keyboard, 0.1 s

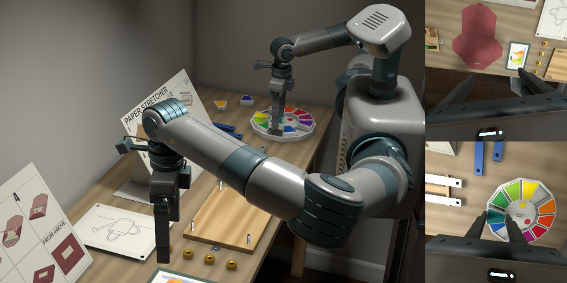R 243 983 1999, 0 100 0, 35 0 94, 53. L -77 774 1038, 0 100 0, 9 0 100, 128. Base. Camera 1052, 1 47 88, 100 -2 0

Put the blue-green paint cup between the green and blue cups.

R> a1 f1 w1 x4
